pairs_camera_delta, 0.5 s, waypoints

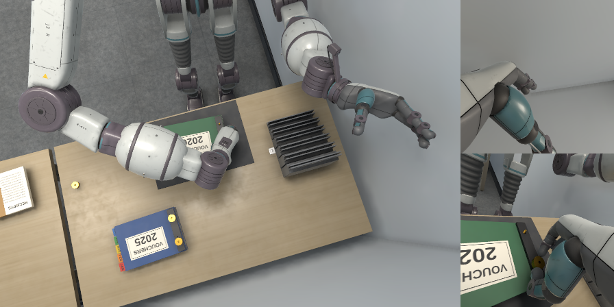R -18 -28 1170, 0 16 99, 48 -86 14, 14, tips 24 34 134, 26 82 135, 9 54 93. L 335 -45 688, -6 71 -70, -100 -10 -1, 119, tips 21 14 152, 30 -130 154, 6 -130 154. Base. Camera 1189, 1 -19 -98

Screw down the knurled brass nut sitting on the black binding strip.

R: position x=+0 y=+0 z=+0 grip=-14 thumb thumb_x=+3 thumb_y=+24 thumb_z=-11 index index_x=+5 index_y=-25 index_z=-11 middle middle_x=+0 middle_y=-1 middle_z=-4 | L: position x=+0 y=+0 z=+0 thumb thumb_x=+0 thumb_y=+0 thumb_z=+0 | base forward=+0 left=+0 turn_left=+0.0
